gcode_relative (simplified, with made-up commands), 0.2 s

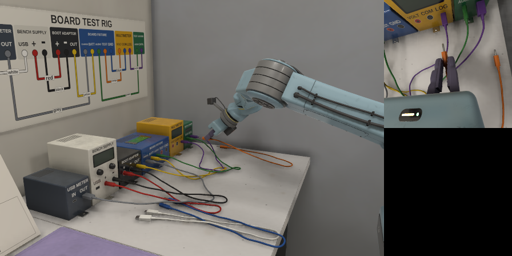R 719 -268 78, 71 -2 -71, -2 -100 0, 9. Base. Camera 279 797 393, 42 -88 -24, -90 -43 0

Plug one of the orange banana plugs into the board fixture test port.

G91 G1 X10.6 Y36.9 Z0.1 A0.0 B0.0 C0.3 S0.0
